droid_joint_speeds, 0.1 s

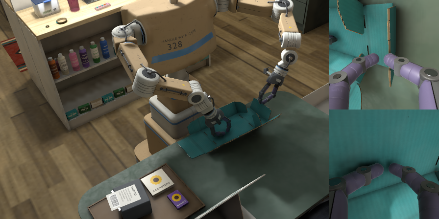R joints 85 18 -109 85 -41 -2 70, 438 -47 17, 12 44 -89, 6 89 45, 6, tips 0 -9 142, 0 14 147. L joints 88 38 -100 81 -55 23 42, 441 184 76, -5 -54 -84, 7 84 -54, 6, tips 0 8 143, 0 -15 147. Torso joints 413. Base. Camera 1370 -875 1196, -67 38 -64, 56 83 -9

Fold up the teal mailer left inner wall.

[0.00, -0.01, 0.00, -0.01, -0.01, 0.00, 0.00, 0.62, 0.000, 0.000, 0.000, 0.000, 0.000, 0.000, 0.17, -0.47, -0.12, 0.05, -0.37, -0.52, 0.42, 0.94, 0.000, -0.007, 0.010, 0.000, 0.020, 0.000, 0.000, 0.000, 0.000, 0.00]
